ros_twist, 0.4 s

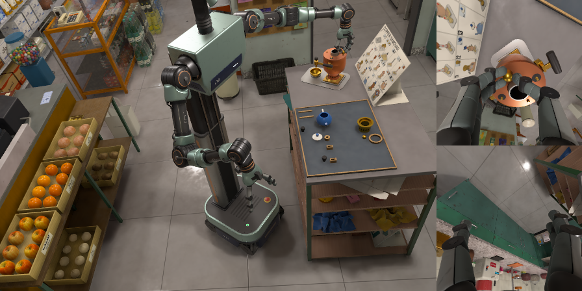R 520 -348 1144, 29 0 -96, 0 100 0, 126, tips 0 -75 146, 12 74 147, -12 74 147. L 332 767 1092, -1 -1 -100, -57 -82 1, 8, tips 0 13 145, 12 -12 146, -12 -12 147. Base. Camera 1062 -950 2268, -54 46 -70, 76 62 -19

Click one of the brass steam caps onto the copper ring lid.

right_twist: {linear: {x: 0.000, y: 0.000, z: 0.000}, angular: {x: 0.00, y: 0.00, z: 0.00}}
right_gripper: {position: 0.126}
right_thumb: {thumb_x: 0.000, thumb_y: 0.000, thumb_z: 0.000}
right_index: {index_x: 0.000, index_y: 0.000, index_z: 0.000}
right_middle: {middle_x: 0.000, middle_y: 0.000, middle_z: 0.000}
left_twist: {linear: {x: -0.006, y: 0.016, z: -0.006}, angular: {x: 0.01, y: -0.02, z: 0.06}}
left_gripper: {position: 0.000}
left_thumb: {thumb_x: 0.000, thumb_y: 0.000, thumb_z: 0.000}
left_index: {index_x: 0.000, index_y: 0.000, index_z: 0.000}
left_middle: {middle_x: 0.000, middle_y: 0.000, middle_z: 0.000}
cmd_vel: {linear: {x: 0.000, y: 0.000}, angular: {z: 0.000}}
